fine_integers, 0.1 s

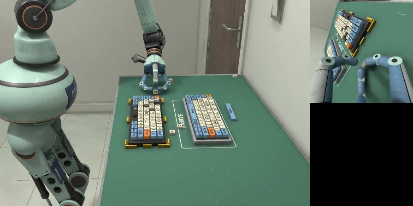R 420 -31 32, 0 -82 -57, 0 57 -82, 19, tips 0 -18 132, 16 9 132, -16 8 133. Base. Camera 380 -1203 540, 3 90 -43, 100 -3 0
41994,-3136,3154,19,27805,-14533,1950,0,-1776,13172,1578,852,13221,-1556,813,13260,0,0,0

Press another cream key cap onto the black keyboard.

41994,-3135,2753,12,27812,-14525,1695,0,-1843,13156,1386,813,13143,-1355,774,13163,3,-18,1
